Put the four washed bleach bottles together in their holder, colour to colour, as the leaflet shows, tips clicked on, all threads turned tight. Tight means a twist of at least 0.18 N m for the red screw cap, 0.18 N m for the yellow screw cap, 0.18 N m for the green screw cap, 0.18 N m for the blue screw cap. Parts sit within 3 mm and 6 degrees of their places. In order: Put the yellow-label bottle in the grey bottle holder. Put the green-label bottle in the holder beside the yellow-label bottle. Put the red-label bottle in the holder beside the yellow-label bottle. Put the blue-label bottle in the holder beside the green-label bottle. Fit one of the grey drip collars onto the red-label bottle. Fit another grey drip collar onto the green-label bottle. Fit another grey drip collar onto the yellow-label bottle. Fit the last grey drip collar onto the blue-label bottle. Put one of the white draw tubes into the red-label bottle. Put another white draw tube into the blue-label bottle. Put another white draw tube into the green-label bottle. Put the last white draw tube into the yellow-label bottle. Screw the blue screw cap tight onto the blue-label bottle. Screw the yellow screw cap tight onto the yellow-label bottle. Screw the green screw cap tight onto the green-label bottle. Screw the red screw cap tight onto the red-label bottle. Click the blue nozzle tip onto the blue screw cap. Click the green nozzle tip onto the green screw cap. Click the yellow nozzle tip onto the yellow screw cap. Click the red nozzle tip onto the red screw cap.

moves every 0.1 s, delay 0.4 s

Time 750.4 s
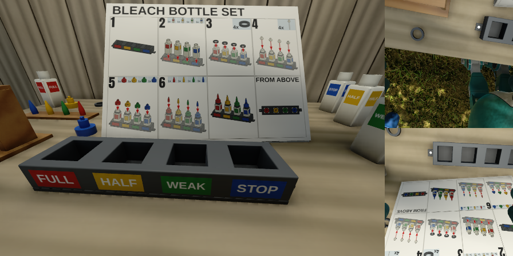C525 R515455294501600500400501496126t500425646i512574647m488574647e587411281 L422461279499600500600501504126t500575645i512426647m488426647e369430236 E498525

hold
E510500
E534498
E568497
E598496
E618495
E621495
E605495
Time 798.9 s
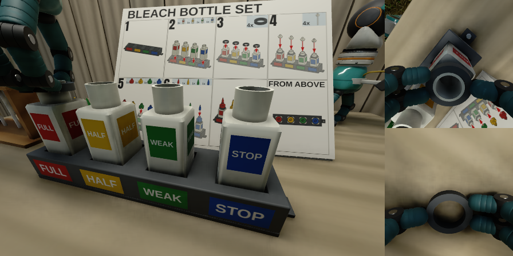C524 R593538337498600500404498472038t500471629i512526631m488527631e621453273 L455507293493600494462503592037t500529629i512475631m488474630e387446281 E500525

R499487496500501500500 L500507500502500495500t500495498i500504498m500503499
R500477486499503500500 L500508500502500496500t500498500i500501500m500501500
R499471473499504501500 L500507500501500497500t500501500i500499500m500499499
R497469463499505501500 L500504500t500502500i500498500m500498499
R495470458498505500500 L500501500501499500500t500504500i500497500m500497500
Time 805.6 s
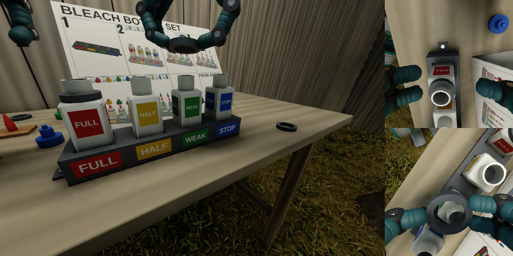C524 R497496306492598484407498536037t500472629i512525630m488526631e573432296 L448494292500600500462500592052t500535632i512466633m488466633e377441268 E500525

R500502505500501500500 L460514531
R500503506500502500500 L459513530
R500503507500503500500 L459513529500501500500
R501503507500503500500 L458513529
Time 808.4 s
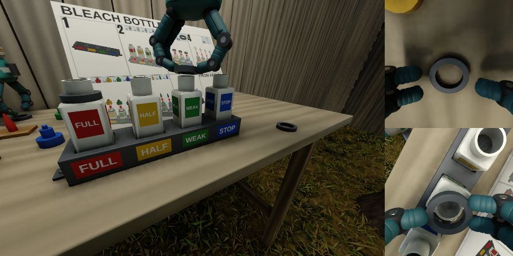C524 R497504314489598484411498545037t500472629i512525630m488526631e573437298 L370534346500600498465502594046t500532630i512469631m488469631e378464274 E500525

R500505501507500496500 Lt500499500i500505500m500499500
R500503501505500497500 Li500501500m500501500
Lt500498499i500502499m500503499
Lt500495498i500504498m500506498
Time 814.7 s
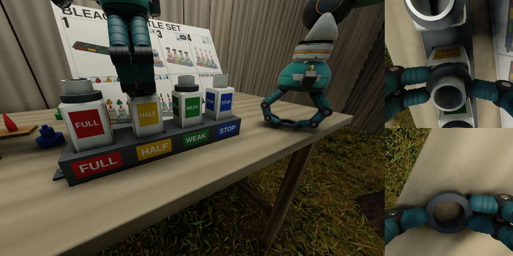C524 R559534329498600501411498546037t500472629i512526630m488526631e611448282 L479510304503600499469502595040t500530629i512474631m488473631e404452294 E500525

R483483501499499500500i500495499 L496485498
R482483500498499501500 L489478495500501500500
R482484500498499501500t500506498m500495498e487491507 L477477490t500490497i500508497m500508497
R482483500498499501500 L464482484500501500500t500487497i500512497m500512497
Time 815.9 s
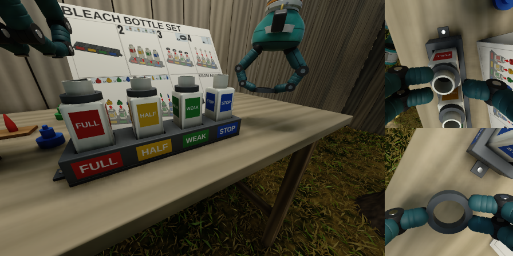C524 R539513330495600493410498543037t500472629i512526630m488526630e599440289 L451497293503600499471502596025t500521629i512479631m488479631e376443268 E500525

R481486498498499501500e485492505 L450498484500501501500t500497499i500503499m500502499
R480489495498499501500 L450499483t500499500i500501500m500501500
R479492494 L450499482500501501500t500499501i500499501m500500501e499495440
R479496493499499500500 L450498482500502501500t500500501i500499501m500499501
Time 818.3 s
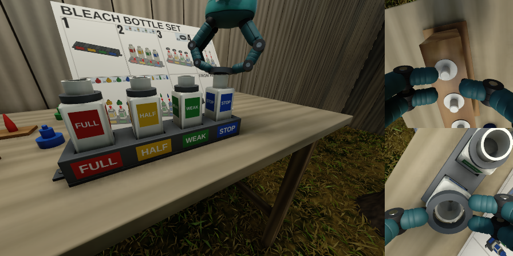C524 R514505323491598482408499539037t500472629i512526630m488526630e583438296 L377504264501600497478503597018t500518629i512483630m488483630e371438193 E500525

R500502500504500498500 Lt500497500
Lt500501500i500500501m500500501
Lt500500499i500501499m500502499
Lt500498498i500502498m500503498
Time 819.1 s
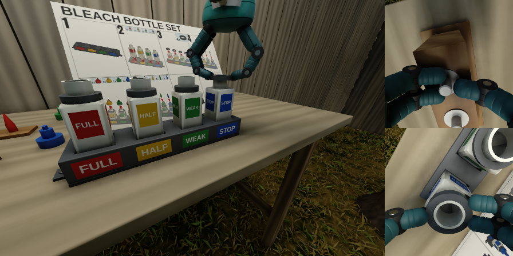C524 R514508323497600493408500539037t500472629i512526630m488526630e582436295 L377508264501600497478503597006t500513628i512489630m488490630e370438193 E500525

R500506500502500499500t500498500i500501500m500501500 L500480500
R500503500501499499500t500497500i500503500m500503500 L501468501e501502498
Rt500497500i500504500m500504500 L501457501e500502500
Rt500494504i500507503m500507503 L500451500t500498500i500502500m500502500e499500503
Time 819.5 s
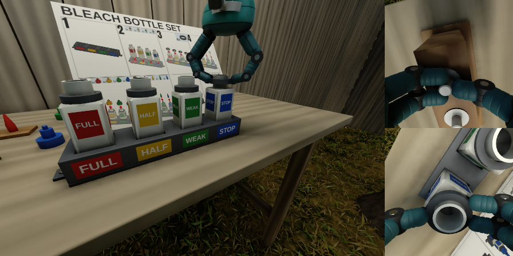C524 R514510323498600498408499539038t500472629i512526630m488526630e582436295 L377507264501600497478503597001t500510628i512492629m488493629e371438193 E500525

R500497500t500496503 L508453501m500501500e498497507
R500494500m500504502 L523460503500501499500t500499500i500501500e496497513
R502485499 L537470505500502499500e494497519
R504475496 L546480508t500501500m500501500e492497527
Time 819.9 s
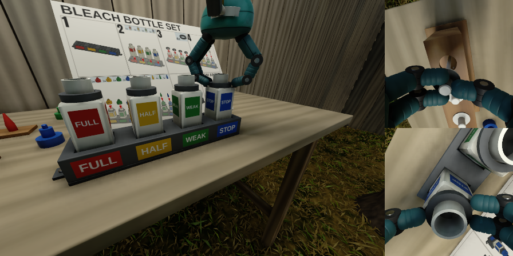C524 R514511323499600499407500538044t500468629i512529631m488529631e582435295 L377492264500600497478503597000t500510628i512492629m488493629e371438192 E500525

R512474488 L551488512499501500500m500499500
R525480478 L551494516499502499500i500501500
R534486471e537489477 L551498518t500499500m500500501
R537491468e538491474 L550500520500501499500
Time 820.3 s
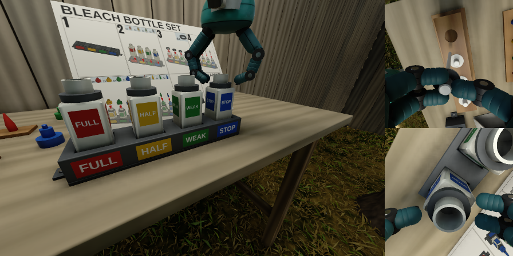C524 R515506323499600499408500538052t500465632i512534634m488534633e583433294 L389476266500600498479502598001t500510629i512492630m488493630e368437200 E500525

R537493467 L550502521m500501500
R536494468500500499500 L550502521500501499500
R535494469 L549502521
R534494470 L549501521500501500500e522510573
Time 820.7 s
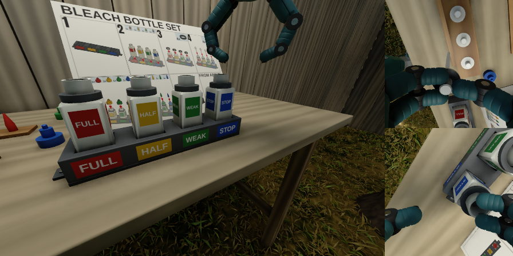C524 R526498313499600499407499538052t500465632i512534634m488534633e598428285 L410474273500600497481503598002t500511629i512492630m488492631e365437223 E500525

R530495474 L550500521500502500500e530505568
R522497481500501500500 L549499521e535501559
R512499489 L548499522500501500500e538496550
R504500495 L546500522500501500500e538492540
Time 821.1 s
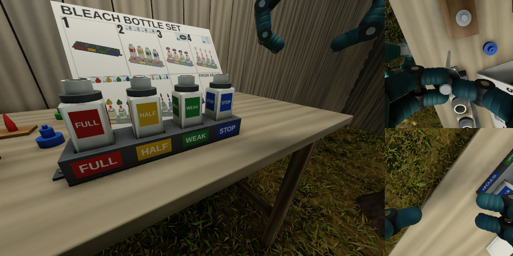C524 R542495299500600500407500538052t500465632i512534634m488534633e613429271 L431474282500600498482502598002t500511629i512492630m488493631e370441256 E500525

L538502518
L523507511
L510507505501501499500
L503504502
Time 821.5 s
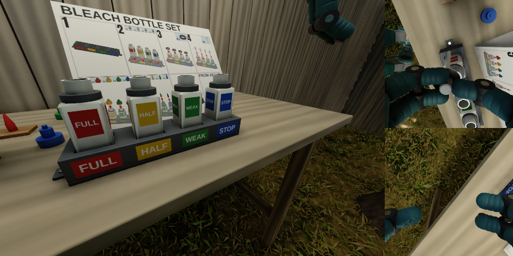C524 R550494292500600501408499539052t500465632i512534634m488534633e619430264 L452474292500600498485502599002t500511629i512492630m488493631e387440278 E500525

hold
hold
hold
L500508499500500501500
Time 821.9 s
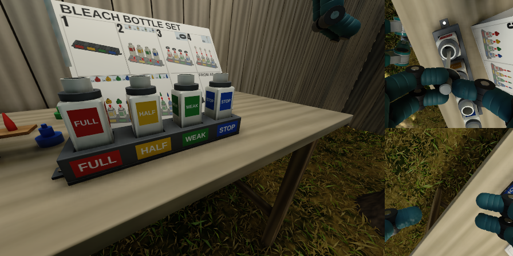C524 R550493292500600500408500539052t500465632i512534634m488534633e619429264 L461476296500600499486502599002t500511629i512492630m488493631e392440284 E500525

L500517497499500502500
L500528498
L500536500
L500540500
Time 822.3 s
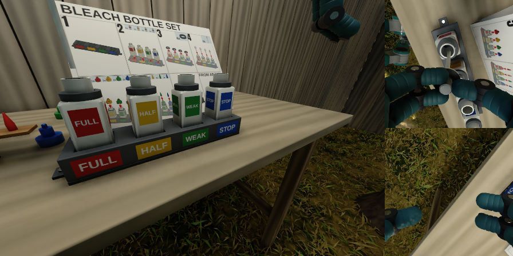C524 R550494292500600500408500539052t500465632i512534634m488534633e619429264 L461477296500600499486501599002t500511629i512492630m488493631e392440284 E500525

L500537500
L500528500
L500520500
L500509500
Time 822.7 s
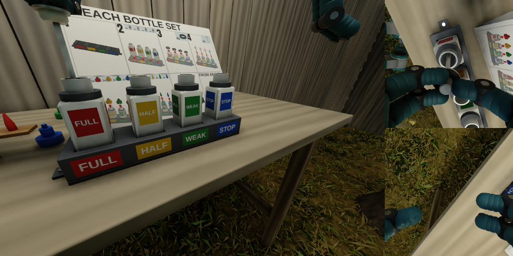C524 R550494292500600500408500539052t500465632i512534634m488534633e619429264 L461491296499600498486502599002t500511629i512492630m488493631e391447285 E500525

hold
L500500500
hold
hold
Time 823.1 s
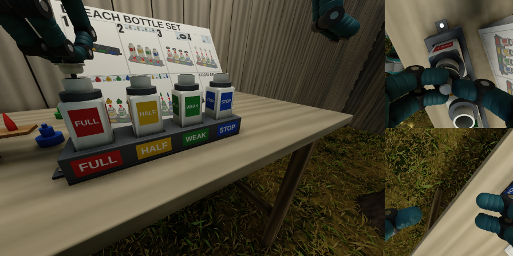C524 R550494292500600500408500539052t500465632i512534634m488534633e619429264 L461500296499600498486502599002t500511629i512492630m488493631e390452285 E500525

L500502500501500500500
L501504500502500500500
L501505500
L501505500i500501500
L500505500t500501500i500498500m500498500
L500504500t500504500i500495500m500494500
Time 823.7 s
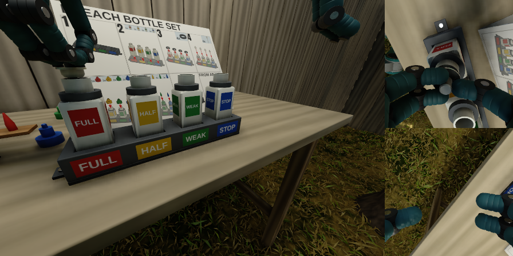C524 R550494292500600500408500539052t500465632i512534634m488534633e619429264 L462501296499600499486501599002t500511629i512492630m488493631e390452285 E500525

Lt500506500i500493500m500492500
L500500500500499500500t500503500i500496500m500495500
L500495500t500506500i500493500m500493500
L498490499e499491497
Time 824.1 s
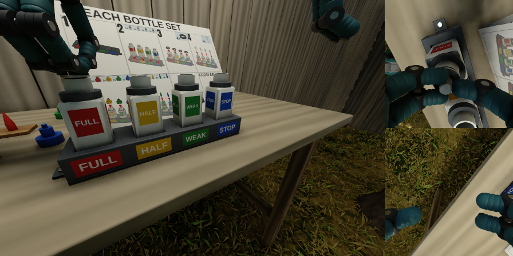C524 R550494292500600500408500539052t500465632i512534634m488534633e619429264 L462503296499600499486500599005t500512629i512490630m488491631e390453285 E500525

L489489497500497500500
L477489495500493500500m500498500
R500501500 L463492491499489499500
L455494490500488499500
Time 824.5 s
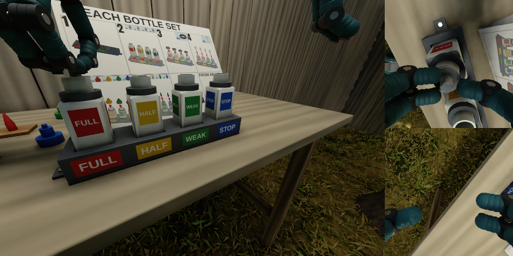C524 R550494292500600500408500539052t500465632i512534634m488534633e619430264 L461501295499600500485500599020t500519629i512482630m488482631e389452285 E500525

L451496489500487499500
L450495490499487500500
L450495490499486500500
L450496490499486500500
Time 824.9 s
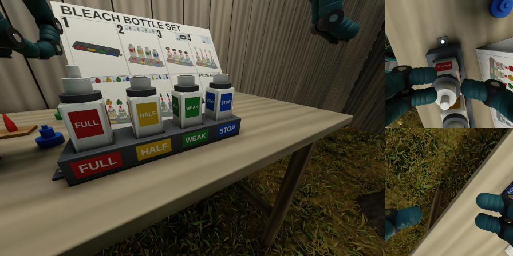C524 R550494292500600500408500539052t500465632i512534634m488534633e619430264 L447498292500600499471501596022t500520629i512481631m488481631e377448271 E500525

L451496490499487500500
L454496491500488500500
L465497493500491500500
L476499495500495500500
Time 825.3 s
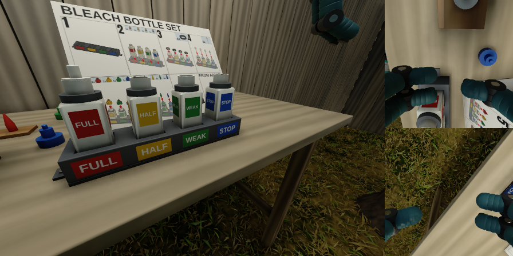C524 R550494292500600500408500539052t500465632i512534634m488534633e619430264 L426496287501600498452502588022t500520629i512481631m488481631e366443245 E500525

L488500498
hold
L500500500
hold
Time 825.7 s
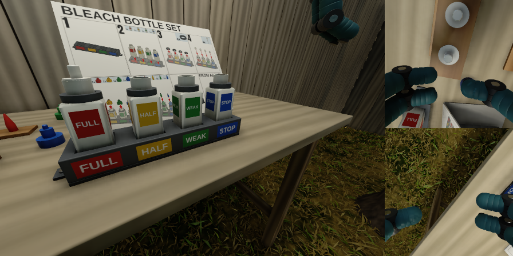C524 R550494292500600500408500539052t500465632i512534634m488534633e619430264 L411495284502600498441503581022t500520629i512481631m488481631e365437226 E500525

L500501500t500496500i500504500m500503500
L501508499500499500500t500497500i500501500m500501500
L502516498i500503500m500503500
L502522498i500501500m500501500e499504502
L502524498499500500500t500498500i500503500m500503500
L501521499t500496500i500505500m500505500
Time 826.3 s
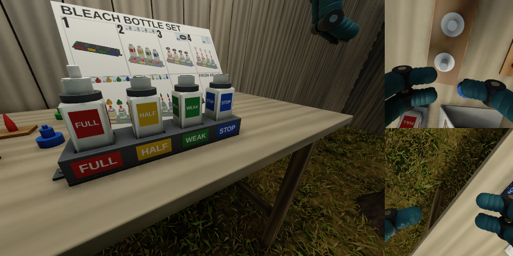C524 R550494292500600500408500539052t500465632i512534634m488534633e619430264 L410495284502600498441503581019t500518629i512482631m488482631e365437225 E500525

L500517499i500505500
L500510499t500496500i500505500m500505500
L500503500t500497500
Lt500501500i500501500m500501500
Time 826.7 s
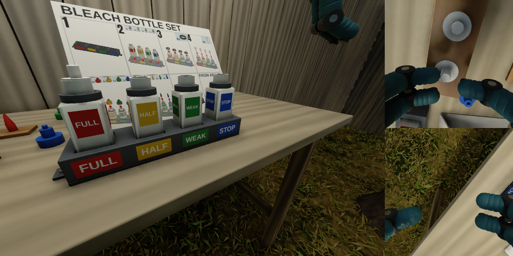C524 R550494292500600500408500539052t500465632i512534634m488534633e619430264 L411506283502600497440504580013t500516629i512485631m488485631e364438227 E500525

Lt500499499i500502499m500502499
Lt500498498i500503498m500503498
Lt500496498i500504498m500504498
hold
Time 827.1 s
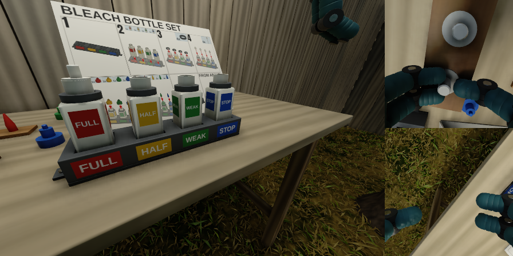C524 R550494292500600500408500539052t500465632i512534634m488534633e619430264 L410508283502600497440504580006t500512629i512490631m488489631e364438227 E500525

Lt500497499i500503499m500503499
L500498500
L500492500
L500484500t500497499i500503499
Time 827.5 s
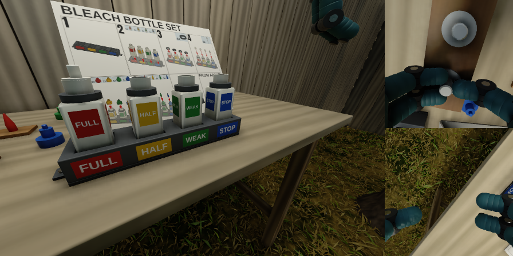C524 R550494292500600500408500539052t500465632i512534634m488534633e619430264 L410508283502600497440504580002t500511627i512492629m488492629e364438227 E500525

L500471500
L500459500
L500451500t500498500i500502500m500502500
L504449501t500499500i500501500m500501500
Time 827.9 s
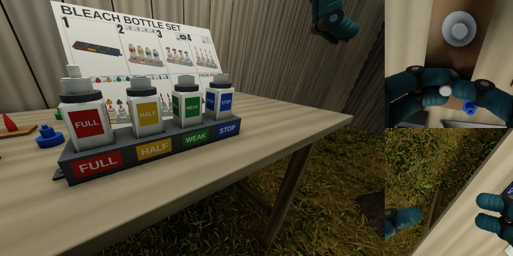C524 R550494292500600500408500539052t500465632i512534634m488534633e619430264 L411506283502600497440504580001t500510628i512492629m488493629e364438226 E500525

L521462508
L539479516t500500501i500501500
L549490521e512511569
L551494522499499500500m500501500e520508569
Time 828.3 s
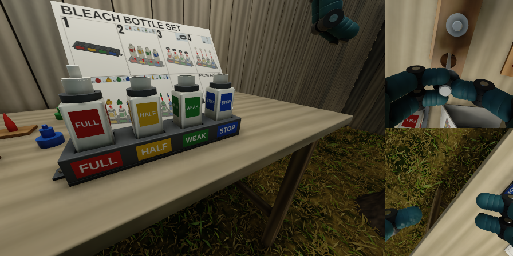C524 R550494292500600500408500539052t500465632i512534634m488534633e619430264 L410488283502600497440503580000t500510628i512493630m488492630e365437227 E500525

L552494521i500500499m500500501e528504566
L552495521t500500499
L552496521500499500500
L552496522m500500499
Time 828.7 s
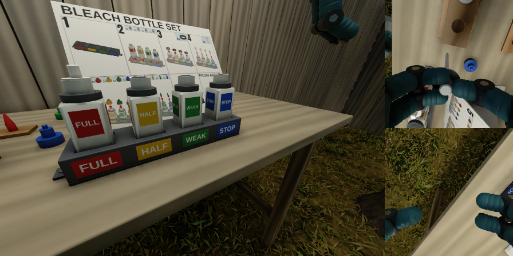C524 R550494292500600500408500539052t500465632i512534634m488534633e619429264 L427478290502600497440503580001t500511629i512492631m488492630e369441254 E500525

L552496521i500500501e542489538
L552497521e543487532
L552497520501499500500t500500501e544491529
L552499520i500501500e545487523
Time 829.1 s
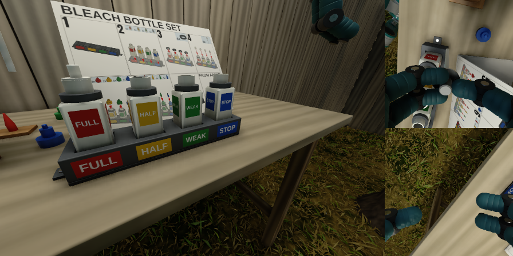C524 R550494292500600500408500539052t500465632i512534634m488534633e619430264 L449476299501600497438503579002t500511629i512492630m488492631e386442278 E500525

L552499520e547486519
R500499500 L552498520
L551500520501499499500
L551499520
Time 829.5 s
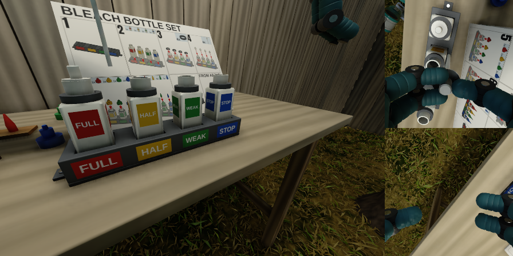C524 R550494292500600500408500539052t500465632i512534634m488534633e619430264 L472475308501600497438503578003t500511629i512492631m488492630e406437291 E500525

L551499520
L548500518
L534505513500499500500t500500499
L518509508
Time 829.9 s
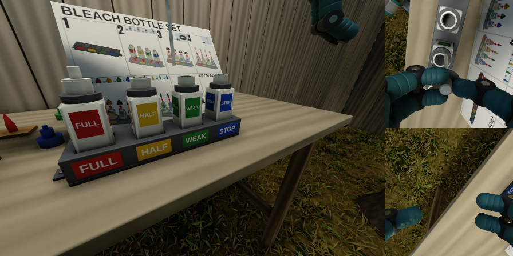C524 R550494292500600500408500539052t500465632i512534634m488534633e619430264 L494474317502600497437503578003t500511630i512492631m488492630e428434298 E500525

L506507504501500499500
hold
hold
hold
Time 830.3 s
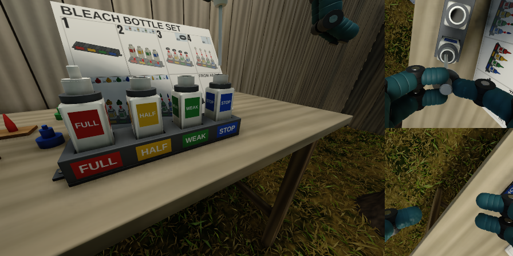C524 R550494292500600500408500539052t500465632i512534634m488534633e619430264 L511475324501600497436503577003t500512629i512492631m488492630e444435299 E500525

L500507498499500501500
L500516497499500502500
L500527498499500502500
L500536500
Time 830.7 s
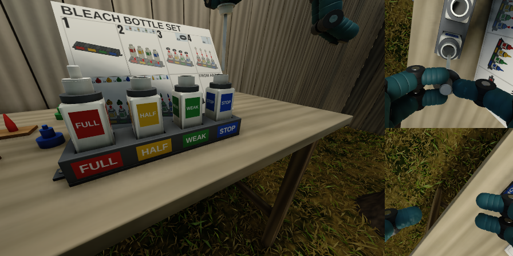C524 R550494292500600500408500539052t500465632i512534634m488534633e619430264 L512477325502600498437503577003t500512629i512492631m488492630e444436299 E500525

L500539500
L500537500
L500529500
L500519500
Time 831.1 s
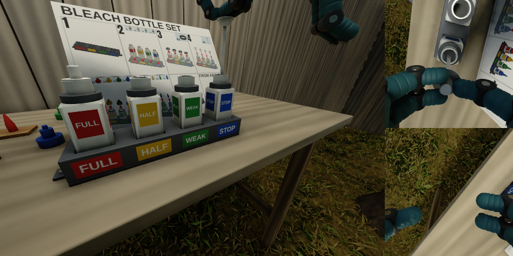C524 R550494292500600500408500539052t500465632i512534634m488534633e619430264 L512485324500600496436503577003t500512629i512492631m488492630e444441301 E500525

L500509500
L500503500
hold
hold
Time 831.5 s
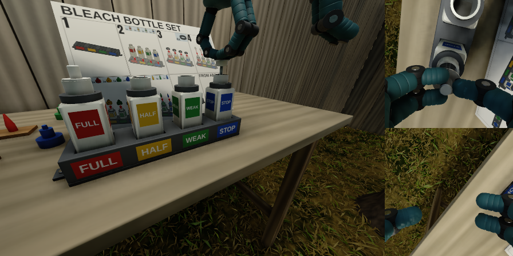C524 R550494292500600500408500539052t500465632i512534634m488534633e619430264 L512499324500600496437503577003t500512629i512492631m488492630e443447303 E500525

L500501500501500501500
hold
L500503500500500501500
L500505500
L500505500t500501500i500498499m500498500
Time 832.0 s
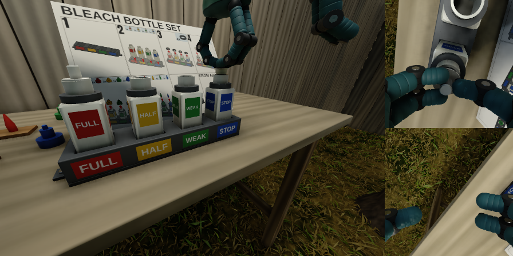C524 R550494292500600500408500539052t500465632i512534634m488534633e619430264 L512501324500600496436503577003t500512629i512492631m488492630e443448303 E500525

L501504499t500504501i500495500m500495501
Lt500505501i500492500m500493501
L500500500t500503500i500495500m500496500
L500494501t500506500i500493500m500493500
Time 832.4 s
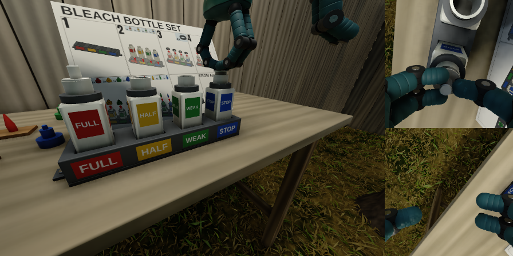C524 R550494292500600500408500539052t500465632i512534634m488534633e619430264 L512503324498600497436501577003t500512629i512492631m488492630e443448303 E500525

L497488499t500505500
L486484493500499500500
L471484487
L458487482
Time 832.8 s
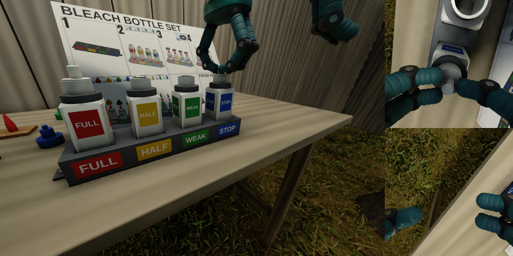C524 R550494292500600500408500539052t500465632i512534634m488534633e619430264 L512503324498600497436501577013t500516629i512486631m488486631e443448303 E500525

L451492479500500499500
L449495478
L448497479
L448498479
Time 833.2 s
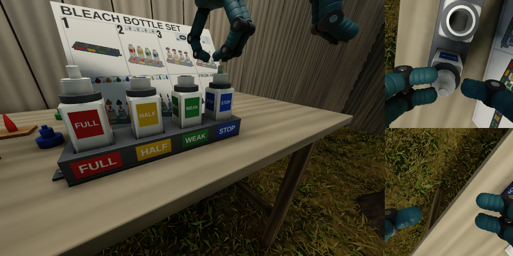C524 R550494292500600500408500539052t500465632i512534634m488534633e619430264 L501496319499600497436501577022t500521629i512481631m488481631e431444301 E500525

L448498478499500500500e449497474
L448498479e449497469
L447499479499499500500e451497464
L447500479
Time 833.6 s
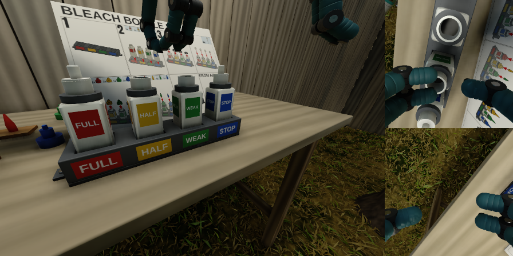C524 R550494292500600500408500539052t500465632i512534634m488534633e619430264 L482495310500600498436501577023t500521630i512481631m488481631e407444294 E500525

L448500479500500500500
L448500479
L448500479500500499500
L448500480
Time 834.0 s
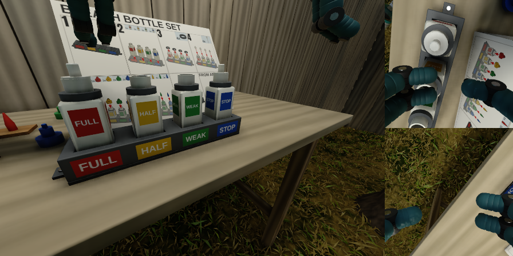C524 R550494292500600500408499539052t500465632i512534634m488534633e619430264 L456494300500600498435502576023t500521630i512481631m488481631e386442279 E500525

L447500480
L447499480500499500500
L447500480
L447500482
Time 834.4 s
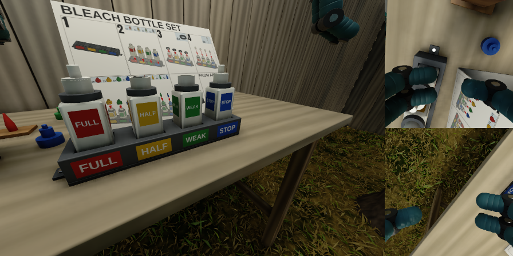C524 R550494292500600500408500539052t500465632i512534634m488534633e619430264 L436494292502600498435503576023t500521630i512481631m488481631e369442254 E500525

L449499483e500497446
L461499487e501500460
L473500491e502501474
L486500496
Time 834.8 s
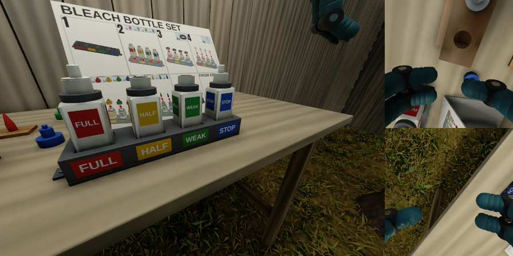C524 R550494292500600500408500539052t500465632i512534634m488534633e619430264 L414494283502600498435503576023t500521630i512481631m488481631e364439225 E500525

L496500499
L500500500
hold
L500502500t500496500i500503500m500503500
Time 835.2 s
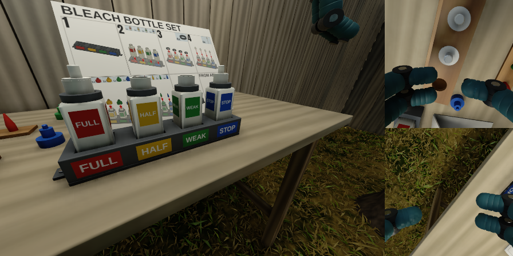C524 R550494292500600500408500539052t500465632i512534634m488534633e619430264 L399494277502600497435503575023t500521630i512481631m488481631e365439213 E500525

L501508499501500500500t500497499i500502499m500502499
L501516498t500497500i500503500m500503500
L501523498t500499499i500501499m500501499
L501526499t500498500i500503500m500503500
